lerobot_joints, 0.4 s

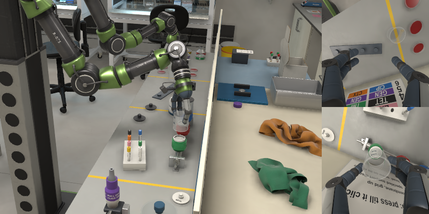R joints -16 20 93 -39 -99 -115, 591 -141 1015, 0 0 -100, -49 87 0, 49, tips 0 -32 145, 12 34 147, -12 34 147. L joints 48 18 92 -9 -71 -167, 440 644 987, 0 -1 -100, 48 88 -1, 73, tips 0 46 146, 12 -45 147, -12 -45 147. Torso joints 737. Base. Camera 707 -1334 1622, -14 89 -43, 98 18 3
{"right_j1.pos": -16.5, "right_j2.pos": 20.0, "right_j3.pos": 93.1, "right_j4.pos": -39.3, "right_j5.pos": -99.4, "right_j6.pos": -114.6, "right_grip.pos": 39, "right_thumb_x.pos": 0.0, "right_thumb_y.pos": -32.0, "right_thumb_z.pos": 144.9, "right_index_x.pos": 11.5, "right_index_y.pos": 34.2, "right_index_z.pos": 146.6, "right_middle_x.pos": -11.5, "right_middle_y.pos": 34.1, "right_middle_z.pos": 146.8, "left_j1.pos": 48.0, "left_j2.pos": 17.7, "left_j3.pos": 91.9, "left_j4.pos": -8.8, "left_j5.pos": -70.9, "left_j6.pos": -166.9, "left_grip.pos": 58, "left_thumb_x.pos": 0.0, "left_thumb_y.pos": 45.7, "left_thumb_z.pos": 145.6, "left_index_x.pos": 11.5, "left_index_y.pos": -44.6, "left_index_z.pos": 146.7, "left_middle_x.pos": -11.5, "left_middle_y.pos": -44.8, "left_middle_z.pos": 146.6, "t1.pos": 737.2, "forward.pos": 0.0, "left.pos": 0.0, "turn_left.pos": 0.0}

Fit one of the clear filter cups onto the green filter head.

{"right_j1.pos": -16.4, "right_j2.pos": 19.9, "right_j3.pos": 93.2, "right_j4.pos": -39.3, "right_j5.pos": -99.4, "right_j6.pos": -114.6, "right_grip.pos": 27, "right_thumb_x.pos": 0.0, "right_thumb_y.pos": -8.4, "right_thumb_z.pos": 138.0, "right_index_x.pos": 11.5, "right_index_y.pos": 13.2, "right_index_z.pos": 141.7, "right_middle_x.pos": -11.5, "right_middle_y.pos": 13.1, "right_middle_z.pos": 141.8, "left_j1.pos": 53.1, "left_j2.pos": 27.7, "left_j3.pos": 67.7, "left_j4.pos": -11.5, "left_j5.pos": -56.9, "left_j6.pos": -161.7, "left_grip.pos": 58, "left_thumb_x.pos": 0.0, "left_thumb_y.pos": 46.0, "left_thumb_z.pos": 145.6, "left_index_x.pos": 11.5, "left_index_y.pos": -45.0, "left_index_z.pos": 146.7, "left_middle_x.pos": -11.5, "left_middle_y.pos": -44.4, "left_middle_z.pos": 146.5, "t1.pos": 737.2, "forward.pos": -0.2, "left.pos": -0.1, "turn_left.pos": 0.0}
